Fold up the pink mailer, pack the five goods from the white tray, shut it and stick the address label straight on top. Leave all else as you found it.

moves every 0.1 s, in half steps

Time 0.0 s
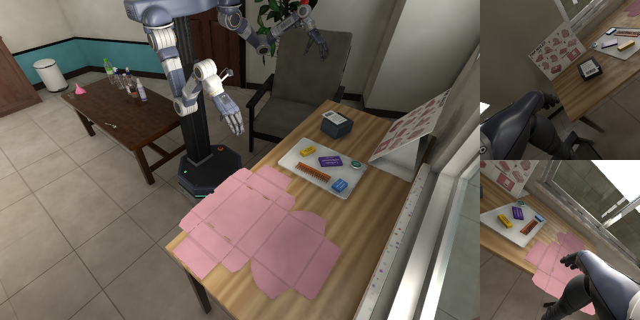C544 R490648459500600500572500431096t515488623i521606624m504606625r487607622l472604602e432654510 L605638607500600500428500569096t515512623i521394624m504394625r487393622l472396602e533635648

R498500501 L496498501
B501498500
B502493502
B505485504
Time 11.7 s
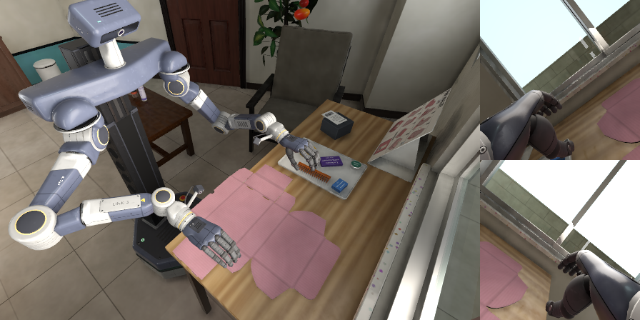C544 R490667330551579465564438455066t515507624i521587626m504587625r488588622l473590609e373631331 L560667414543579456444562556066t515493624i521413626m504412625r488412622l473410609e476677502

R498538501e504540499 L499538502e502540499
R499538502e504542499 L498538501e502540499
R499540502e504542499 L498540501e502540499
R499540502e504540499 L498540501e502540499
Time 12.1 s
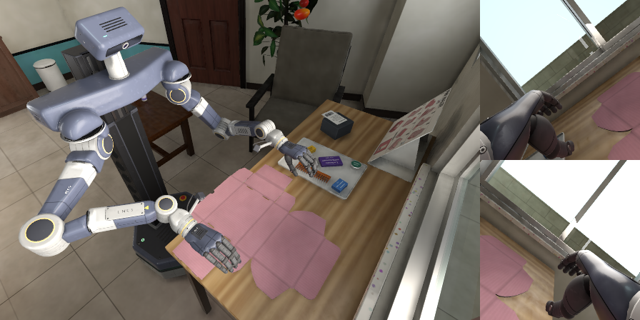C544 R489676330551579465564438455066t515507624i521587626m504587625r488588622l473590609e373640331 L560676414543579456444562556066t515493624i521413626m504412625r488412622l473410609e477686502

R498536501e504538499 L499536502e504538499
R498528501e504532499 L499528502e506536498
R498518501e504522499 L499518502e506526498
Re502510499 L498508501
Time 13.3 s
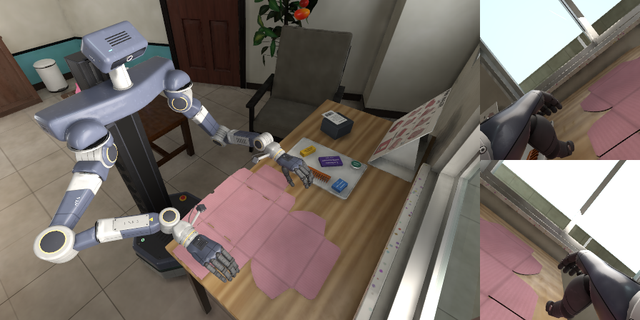C544 R488692330550579464564438455066t515507624i521587626m504587625r488588622l473590609e372655332 L559692414543579456445562556066t515493624i521413626m504412625r488412622l473410609e473697503

R497528503e503512503 L497528503
R499522502e501514504 L497524503
R498514501e501510502 L499514502
Re500504500
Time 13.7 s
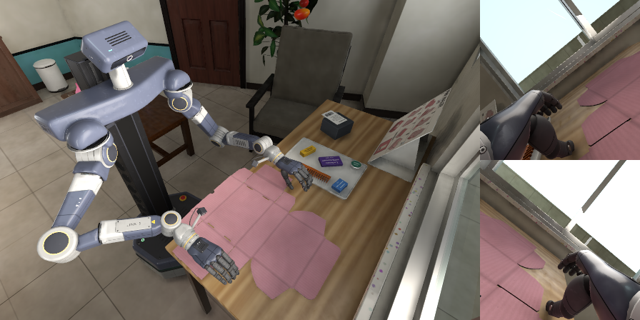C544 R487696330550579464564438455065t515507624i521587626m504587625r488588622l473590609e372657333 L559696414543579456445562556066t515493624i521413626m504412625r488412622l473410609e471699503

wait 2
Rt500498501 Lt500501501
Lt499502501
R501504502t500498500 L498504501
R501508502t500497500 L498508501
R500508500 L500508500
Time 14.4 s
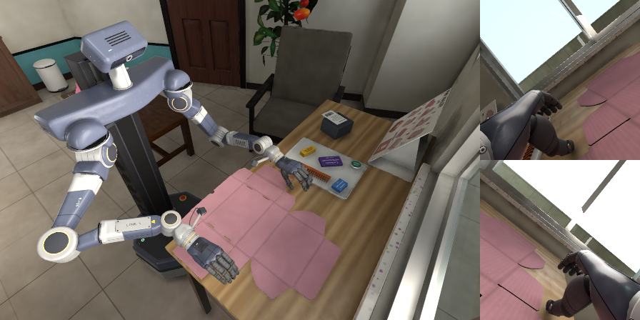C544 R487696330550579464564438455064t515508625i521587626m504587625r488588622l473590609e372657333 L558696414543579456445562556064t515492625i521413626m504412625r488412622l473410609e471699503

Rt500496500 Lt500504499
Rt500495500
R502506499500500500500 Lt500505499
Rt500494499
R500506500t500493499 L498506501t499505500
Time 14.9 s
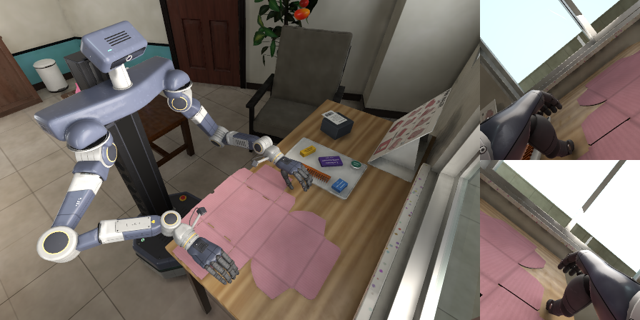C544 R487696330550579464564439454064t515509625i521587626m504587625r488588622l473590609e372657333 L559696414543579456445562556065t515492624i521413626m504412625r488412622l473410609e471699503

R493506506 L493506504t499505500
R489504511 L488506509t499506500
R483502515501500502500t500491500 L483504513
R479502516503500503500 L480504518503500503500t500509500
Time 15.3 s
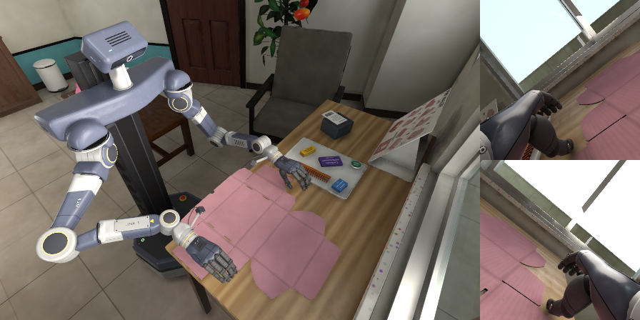C544 R485697332549579464565439454063t515509624i521587626m504587625r488588622l473590609e371658333 L557697416543579456445562556063t515490624i521413626m504412625r488412622l473410609e468700504

R473504524506500509500t500490500 L471506524508500508500t500510500
R466506530510498514500 L464506530513500511500t500510499
R463508532510498516500t500490499e490470492 L461508533514500513500t500510499
R462508535510500516500t500490499e496470493 L461510531514500515500t500510499
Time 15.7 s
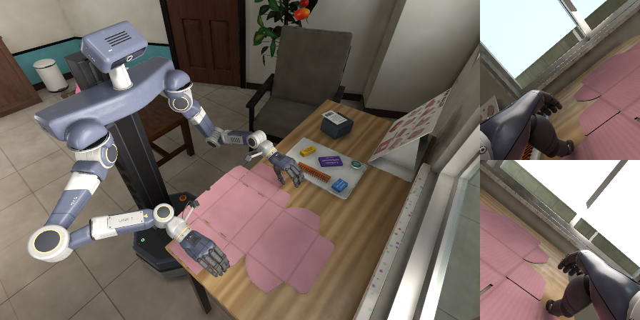C544 R479697337543585470570448451064t515508625i521587626m504587625r488588622l473590609e368653332 L550697422538585462441553560065t515492624i521413626m504412625r488412622l473410609e465702505

R467508531510500514500t500489499e497476495 L466510528512500513500t500510499
R475506523507500511500 L473506522509500510500
R487492512504500507500 L487492512506500507500
R499476502 L498476501
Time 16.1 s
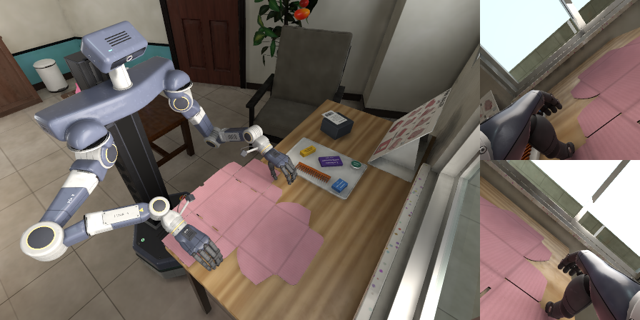C544 R473698342536590474573456448067t515505624i521587626m504587625r488588622l473590609e367648331 L544697426531589468437545563068t515496624i521413626m504412625r488412622l473410609e464702506

R505464497 L505464497t501503500
R505464497t500505501 L505462497t501495501
R502476499t500508501e505478497 L501476498t500493501
hold
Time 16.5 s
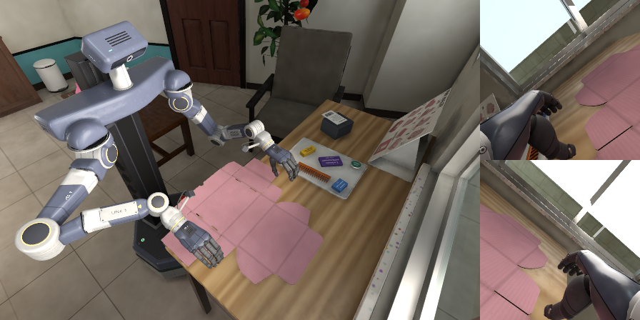C544 R474691341535590475574456448070t515502624i521587626m504587625r488588622l473590609e368643330 L545691425531590469437544564070t515497624i521413626m504412625r488412622l473410609e469699506

Rt500504500 Lt500496500
Lt500498500
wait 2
R500500500 L499498502
hold
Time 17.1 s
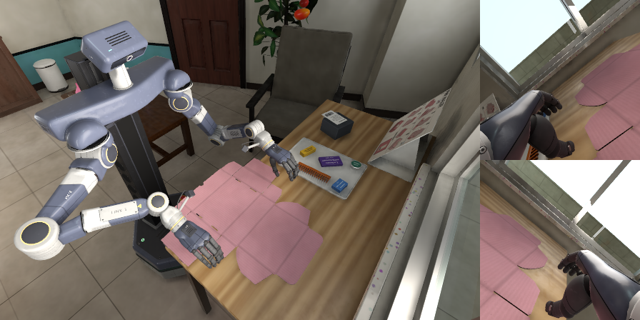C544 R475691341535590475574456448066t515506624i521587626m504587625r488588622l473590609e368643330 L545691425531590469437544564066t515494624i521413626m504412625r488412622l473410609e469699506

R498500501 L499498502
hold
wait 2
Rt505503501i500503499m500501500
Rt531519499i501518496m500510501r500504500
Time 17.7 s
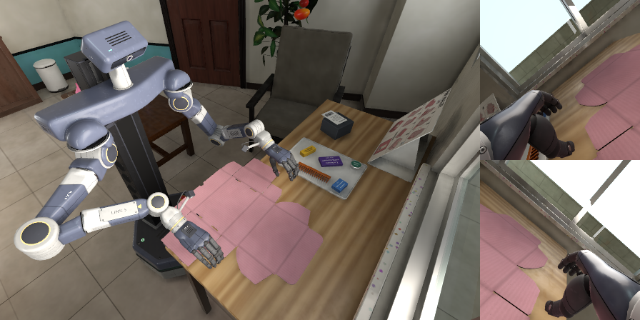C544 R474691341535590475574456448066t518508625i521589625m504588625r488588622l473590609e368643330 L545690425531590469437544564066t515494624i521413626m504412625r488412622l473410609e469699506

Rt552544487i503533489m500533498r499517499l498504499
Rt549566468i504543480m500553486r497537492l493518491
Rt518574455i504532482m500548481r496543483l489528481
Rt489558461i503522482m500528483r497532483l490527479
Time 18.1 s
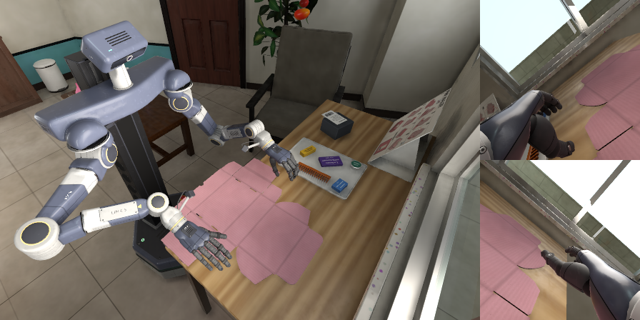C544 R474691341535590475574456448042t574583588i525635606m504644612r484630611l465610598e368643330 L545690425531590469437544564066t515494624i521413626m504412625r488412622l473410609e469699506

Rt481532478i502511489m500511491r498516488l493519483
Rt489511493m500507492r499510491l497508491
Rt494504499r499507493l499503496
Rt497502500l500501498e497520503
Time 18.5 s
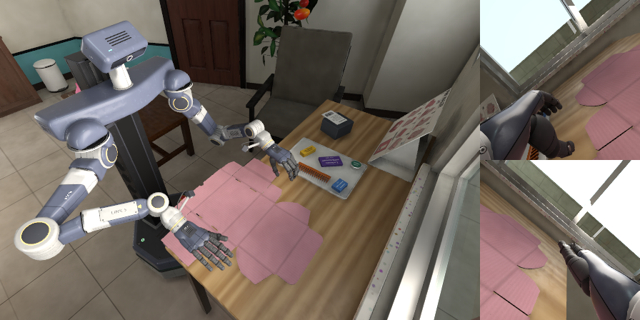C544 R475691341535590475574456449030t557603575i527643597m504653602r483644599l460622586e368643330 L545690425531590469437544564066t515494624i521413626m504412625r488412622l473410609e469699506

Rt497501500e488552509
Rt499501499e484578519
Rt498501499e486586526
Re490586532
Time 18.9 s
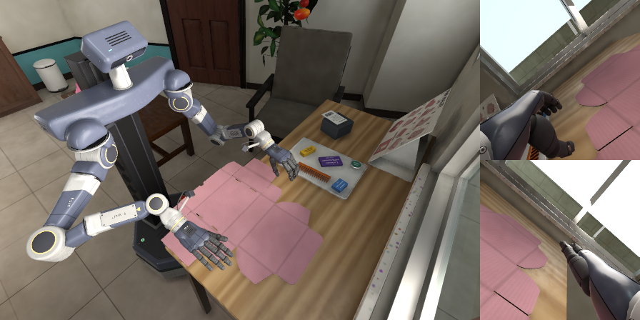C544 R474691341535590475574457448029t555604574i527643597m504653601r483645598l460623585e365658334 L545690425531590469437544564066t515494624i521413626m504412625r488412622l473410609e469699506

Rt501500500e493584537 L499500502
Re498582540
Rt501500500e503578545
Re507576550
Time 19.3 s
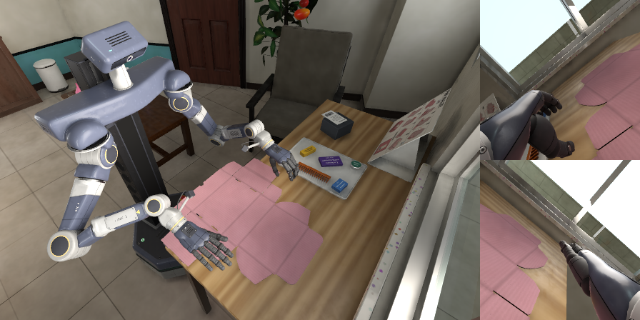C544 R474691341535590475574457448029t556604574i527643597m504653601r483645598l460623585e364676343 L545691426531590469437544564066t515494624i521413626m504412625r488412622l473410609e469699506

Re510570555
Rt501499500e515566558
Re520562559
Rt499500500e522556560
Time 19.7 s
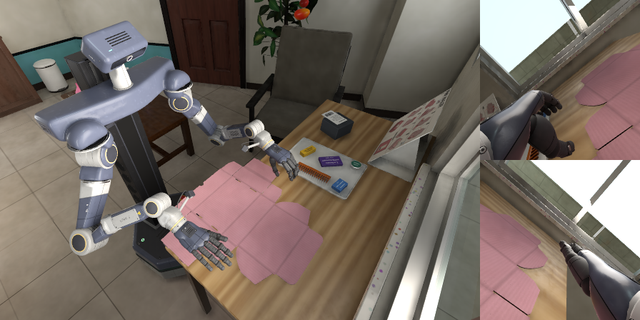C544 R474691341535590475574457448030t556603574i527643597m504653601r483645598l460623585e367691356 L545691426531590469437544564066t515494624i521413626m504412625r488412622l473410609e469699506

R501498502t499500500e525550562
Re526544561
Re526536559
Re525530555
